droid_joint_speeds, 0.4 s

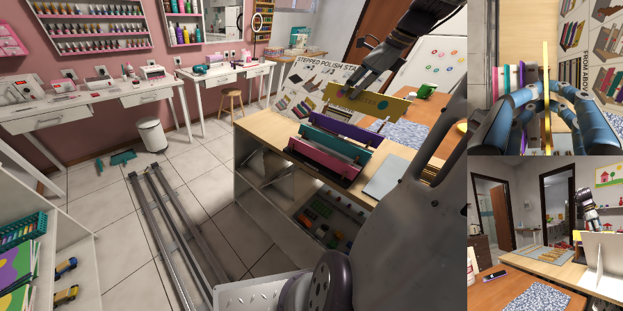R joints 38 19 84 19 70 14, 825 -302 216, 29 16 -94, 52 -85 2, 0, tips 18 -6 145, 18 9 146, -18 9 146, -18 -6 146. Torso joints 227. Base. Camera 333 178 407, 75 -11 -66, -14 -99 0

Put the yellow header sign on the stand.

[0.00, 0.00, 0.03, 0.00, -0.03, -0.01, 1.00, 0.000, 0.000, 0.000, 0.000, 0.000, 0.000, 0.000, -0.001, -0.004, 0.000, 0.000, 0.000, 0.000, 0.000, 0.000, 0.000]
